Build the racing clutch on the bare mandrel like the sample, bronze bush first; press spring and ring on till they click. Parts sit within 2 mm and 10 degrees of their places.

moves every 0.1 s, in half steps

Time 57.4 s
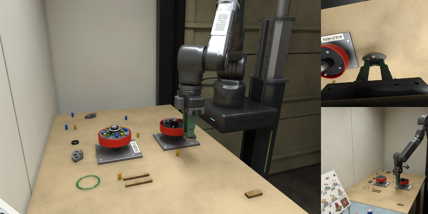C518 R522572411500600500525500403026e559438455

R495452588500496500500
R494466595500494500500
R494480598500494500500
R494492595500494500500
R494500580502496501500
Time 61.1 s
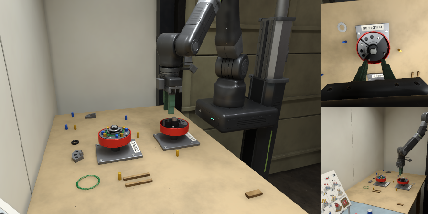C518 R508565443500600500533500406034e553433472

R404502464500502500500
R405502465
R405502465
R405502465
R407502464
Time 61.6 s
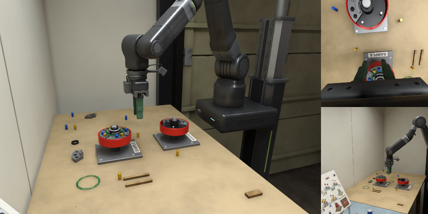C518 R479566432501600500532500405034e536442463

R407502464499502502500
R405502465
R405502465
R407504464
R408512465500502500500
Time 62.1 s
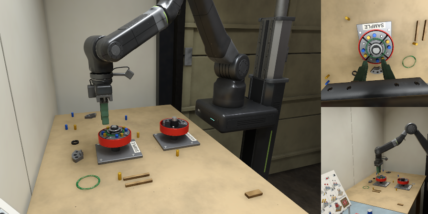C518 R452567421501600500531500405034e521457456

R413524469
R429546475
R449562482
R468556488
R484540494
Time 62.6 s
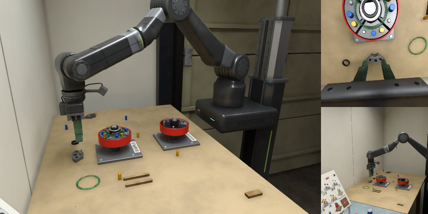C518 R434580414501600500530500405034e507476449

R494520498
hold
hold
hold
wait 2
R503496503
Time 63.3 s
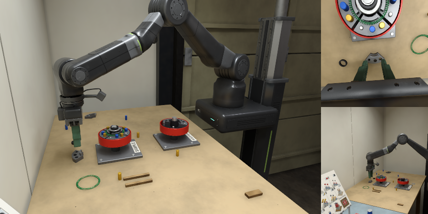C518 R433582414501600500530500405034e506478449

hold
hold
hold
R502518501499500502507
R503536503
